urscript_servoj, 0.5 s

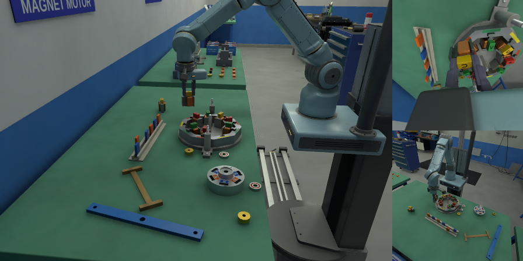R joints -18 38 -5 90 -13 62 69, 600 142 143, 0 0 -100, -96 -29 0, 23. Torso joints 542. Base. Camera 447 1223 498, 9 -90 -43, -99 -11 1
servoj([-0.3096, 0.6581, -0.0793, 1.5674, -0.2321, 1.0756, 1.1986])
rq_move(173)
set_torso([0.542])
set_base([0.000, 0.000, 0.0000])

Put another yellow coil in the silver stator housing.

servoj([-0.4743, 0.6903, -0.1286, 1.5345, -0.1941, 1.0818, 1.5847])
rq_move(253)
